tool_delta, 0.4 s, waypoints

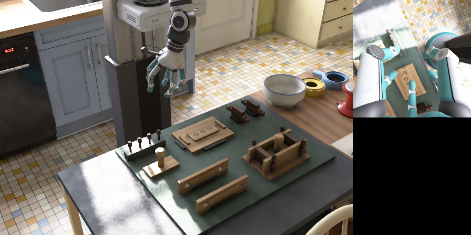R -69 730 1236, -32 94 -12, 67 32 67, 84, tips 0 -56 147, 44 -14 147, 27 38 147, -27 38 147, -45 -14 147. Base. Camera 956, -1 57 82, 100 2 0

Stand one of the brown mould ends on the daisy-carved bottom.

R458549494482489548476t500517500i491503500m493491500r507491500l511503500
